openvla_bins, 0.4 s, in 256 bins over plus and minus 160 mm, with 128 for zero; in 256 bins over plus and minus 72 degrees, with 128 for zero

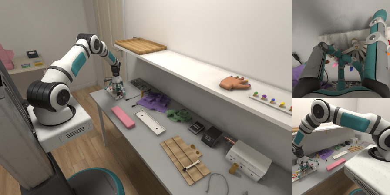R -270 -63 1284, -4 88 48, 40 -43 81, 6, tips 0 -11 133, 105 -34 136, 7 8 133, -7 9 133, -103 -34 138. Base. Camera 745, 4 -82 -57

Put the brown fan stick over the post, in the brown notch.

128 133 131 126 128 129 3 128 128 128 128 128 128 128 128 128 128 128 128 128 128 128 128 128 128
